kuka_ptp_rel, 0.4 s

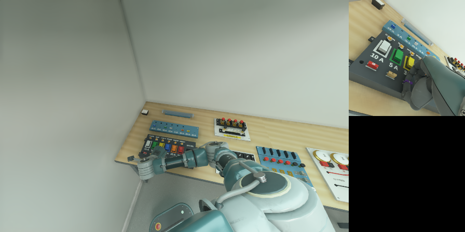R joints 32 25 -81 101 -5 -103 115, 429 -65 32, 11 -9 -99, 73 -66 14, 0, tips 17 38 106, 19 52 108, 6 45 62, -10 42 56, -22 41 51. Torso joints 832. Base. Camera 120 -35 751, 60 -27 -75, -41 -91 0

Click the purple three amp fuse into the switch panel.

PTP_REL {A1 -0.19, A2 -0.17, A3 0.02, A4 -0.59, A5 -0.19, A6 0.44, A7 0.06}
GRIP(0.6)
